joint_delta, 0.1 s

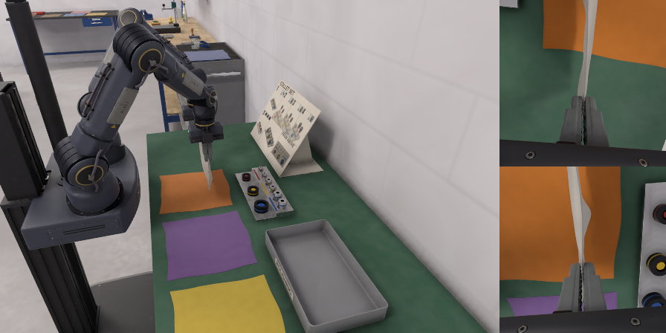R joints -20 37 8 104 -29 52 -42, 422 -41 1010, 1 0 -100, 100 0 1, 3. L joints 13 33 34 109 -44 59 -44, 423 147 1011, 0 1 -100, -100 1 0, 2. Torso joints 593. Base. Camera 262 -1088 1596, 25 82 -51, 96 -29 0

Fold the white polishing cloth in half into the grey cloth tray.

R540478494510497499456502 L450533497473496511541498 B500500500
